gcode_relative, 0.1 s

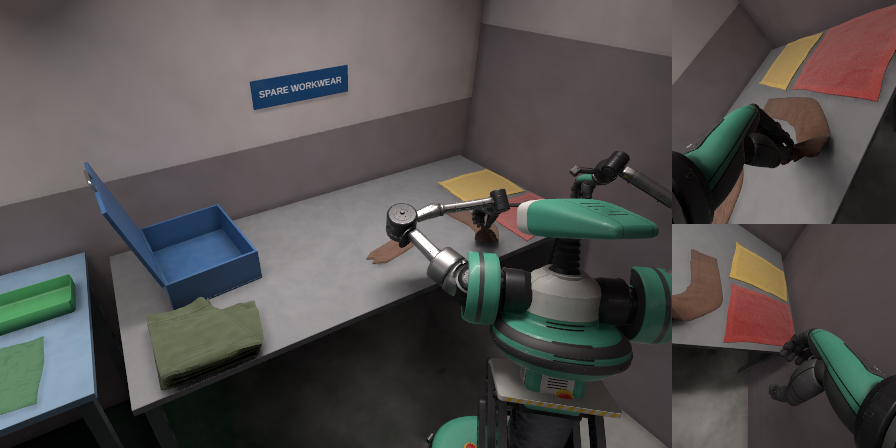R 566 -144 211, 0 -3 -100, 98 17 0, 48, tips 15 15 125, 21 79 126, 4 78 126, -13 79 121, -27 81 109. L 564 142 94, 13 5 -99, -98 -13 -13, 0, tips 14 -38 125, 21 -50 125, 3 -48 126, -12 -47 121, -28 -49 110. Base. Camera -856 360 1003, 81 20 -55, 21 -98 -4

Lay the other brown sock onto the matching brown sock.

T1 G91 G1 X0.0 Y0.0 Z0.0 A0.0 B0.0 C0.0 S47.9
T2 G91 G1 X3.0 Y0.4 Z2.0 A0.0 B-0.3 C0.5 S0.5
